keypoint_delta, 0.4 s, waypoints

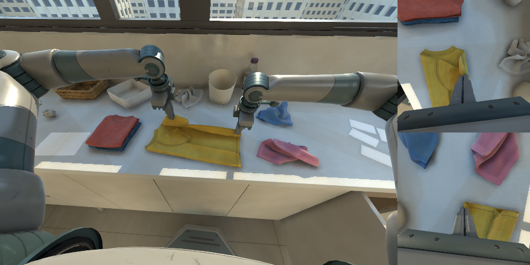R 186 464 430, 4 98 20, -18 21 -96, 2. L -126 402 467, 4 98 21, 17 -21 96, 3. Base. Head 6 47. Camera 516, 0 74 67, 100 0 0

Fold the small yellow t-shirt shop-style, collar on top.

R495512471502495512504496521 L488532435501495509503496518
